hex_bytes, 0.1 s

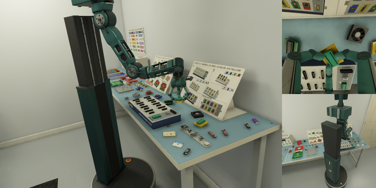R 193 427 1075, 0 100 -1, -17 -1 -99, 31, tips 0 -24 136, 21 12 136, -20 12 136. Base. Camera 509, -4 32 95, 99 11 0

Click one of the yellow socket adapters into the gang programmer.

70A89F7E680580293BE38800800800800800800800800800800800800
